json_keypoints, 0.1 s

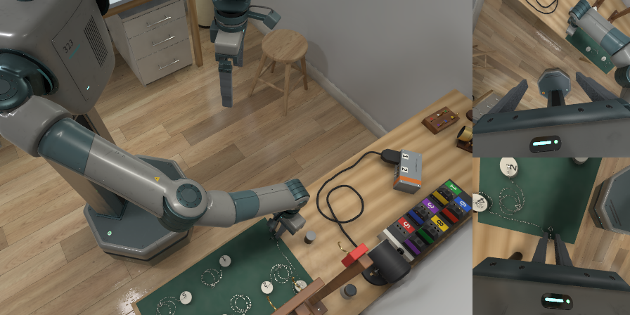R 703 -210 746, -9 -10 -99, -77 64 0, 18. L 522 -24 1250, 0 0 -100, 0 -100 0, 128. Camera 642 -597 1849, -10 51 -86, 98 19 -1
{"right": {"points": [712.8, -197.2, 864.7, 717.1, -221.8, 745.8, 687.9, -197.7, 745.8]}, "left": {"points": [522.0, -24.2, 1369.9, 521.8, -98.0, 1249.8, 521.9, 50.0, 1250.0]}}

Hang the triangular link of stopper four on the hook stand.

{"right": {"points": [703.4, -213.7, 880.8, 713.7, -231.2, 761.0, 681.5, -211.3, 761.3]}, "left": {"points": [521.8, -24.0, 1369.9, 521.7, -98.0, 1249.9, 521.8, 50.0, 1250.0]}}
